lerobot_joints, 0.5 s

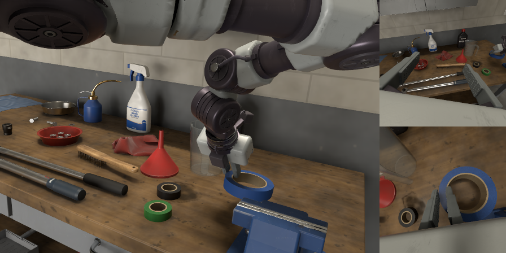R joints 60 90 -84 118 -53 -46 -25, 401 -567 83, 42 -44 -80, -73 -68 -1, 16. L joints 45 36 -29 138 -56 -32 -107, 502 5 337, 60 -77 -21, -79 -53 -32, 104. Torso joints 836. Camera -236 -240 394, 91 -30 -28, -29 -95 7
{"right_j1.pos": 60.1, "right_j2.pos": 89.9, "right_j3.pos": -84.3, "right_j4.pos": 117.9, "right_j5.pos": -52.9, "right_j6.pos": -46.3, "right_j7.pos": -24.5, "right_grip.pos": 15, "left_j1.pos": 44.6, "left_j2.pos": 36.5, "left_j3.pos": -28.6, "left_j4.pos": 138.0, "left_j5.pos": -56.0, "left_j6.pos": -31.7, "left_j7.pos": -107.1, "left_grip.pos": 100, "t1.pos": 836.0}

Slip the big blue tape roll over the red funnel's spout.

{"right_j1.pos": 79.6, "right_j2.pos": 80.0, "right_j3.pos": -83.0, "right_j4.pos": 127.5, "right_j5.pos": -84.1, "right_j6.pos": -40.5, "right_j7.pos": -6.9, "right_grip.pos": 0, "left_j1.pos": 44.4, "left_j2.pos": 36.4, "left_j3.pos": -28.6, "left_j4.pos": 137.9, "left_j5.pos": -55.9, "left_j6.pos": -31.7, "left_j7.pos": -107.4, "left_grip.pos": 100, "t1.pos": 836.8}
